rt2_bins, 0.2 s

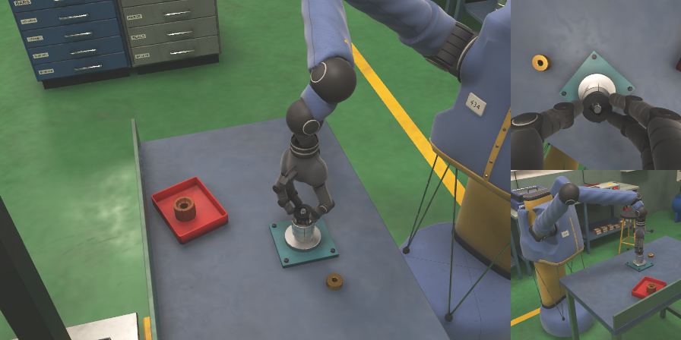R 793 -28 979, -1 0 -100, 27 -96 0, 35, tips 0 -30 176, 15 28 178, -15 28 178. Base. Camera 1359 667 1886, -40 -64 -66, -82 57 -5

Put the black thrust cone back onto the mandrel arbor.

0 128 128 122 128 128 128 221 128 128 128 128 128 128 128 128 128 128 128 128
